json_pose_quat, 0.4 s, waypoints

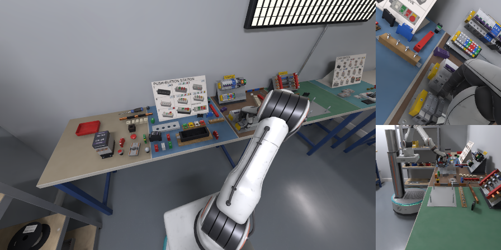R 553 -485 892, 0 0 -100, 100 -7 0, 31, tips 21 31 177, 21 102 178, 9 64 90, -14 61 80, -31 59 73. Base. Head -19 45. Camera 18 128 1588, 67 -23 -71, -32 -95 0
{"arm": {"position": [0.553, -0.485, 0.892], "rotation": [0.001, 0.731, 0.683, 0.002], "gripper": 0.031, "thumb": [0.021, 0.031, 0.177], "index": [0.021, 0.102, 0.178], "middle": [0.009, 0.064, 0.090], "ring": [-0.014, 0.061, 0.080], "little": [-0.031, 0.059, 0.073]}, "base": [0.000, 0.000, 0.000], "head": [-0.329, 0.784]}

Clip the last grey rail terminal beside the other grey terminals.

{"arm": {"position": [0.553, -0.483, 0.884], "rotation": [0.002, 0.730, 0.684, 0.001], "gripper": 0.015, "thumb": [0.022, 0.057, 0.171], "index": [0.024, 0.077, 0.172], "middle": [0.009, 0.063, 0.089], "ring": [-0.014, 0.061, 0.079], "little": [-0.031, 0.060, 0.072]}, "head": [-0.327, 0.784]}
